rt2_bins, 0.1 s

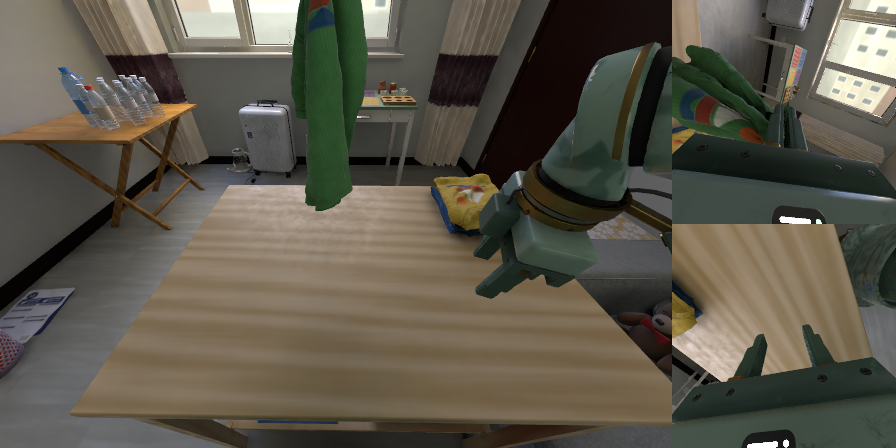R 422 -204 174, 15 0 -99, -93 33 -14, 51. L 681 43 534, 90 1 -44, 44 0 90, 4. Base. Head 0 41. Camera 235 0 421, 75 0 -66, 0 -100 0

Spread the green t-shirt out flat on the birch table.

0 128 128 128 128 128 128 138 141 124 126 128 126 127 255 128 128 128 128 128
